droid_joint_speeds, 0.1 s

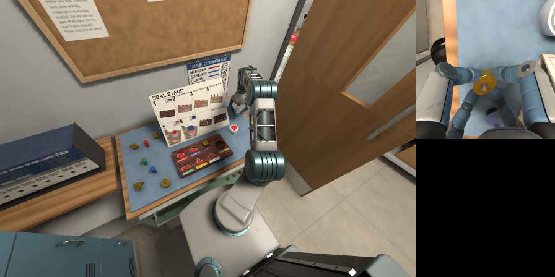R joints 65 -39 50 62 0 68 -78, 581 -373 49, 0 0 -100, 62 78 0, 24, tips 0 -24 157, 29 0 157, 0 19 157, -28 0 157. Torso joints 529. Base. Head -26 52. Camera 7 130 694, 55 -27 -79, -44 -90 0

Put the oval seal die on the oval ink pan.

[0.51, -0.61, -0.77, 1.10, 0.01, -0.35, 0.41, 0.94, 0.000, 0.000, 0.000, 0.000, 0.000, 0.000, 0.000, 0.000, 0.000, 0.000, 0.000, 0.000, 0.000, 0.000, 0.000, 0.00, 0.00, 0.00]
